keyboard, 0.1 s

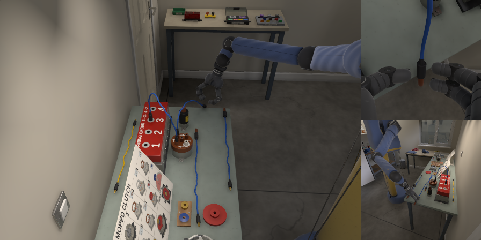R 140 1135 1447, -33 91 -24, -81 -15 57, 31, tips 0 -27 159, 15 26 160, -15 26 160. Base. Camera 1193, -1 66 75, 100 1 0

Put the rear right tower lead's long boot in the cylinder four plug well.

-
